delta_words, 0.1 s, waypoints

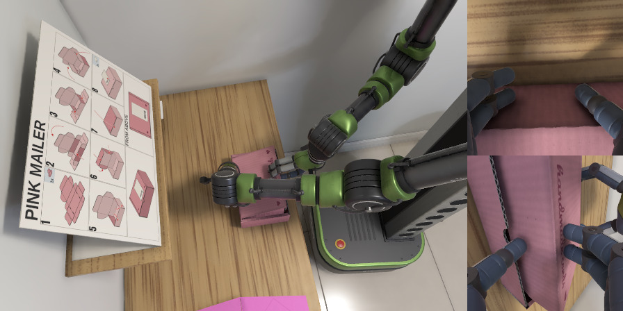R 85 1039 422, -73 68 -11, -67 -74 -9, 36, tips 0 -27 146, 12 26 147, -12 26 147. L -63 1101 394, 1 100 0, 0 0 100, 60, tips 0 39 145, 12 -38 146, -12 -37 146. Base. Camera 1966, -5 90 43, 100 5 0

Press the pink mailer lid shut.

R right 7 down 4 away 1 tipaway 1 tipright 7 close 3t500501500i500498500m500498500 L right 0 tipaway 0 open 1t500499500i500500500m500500500 B500500499
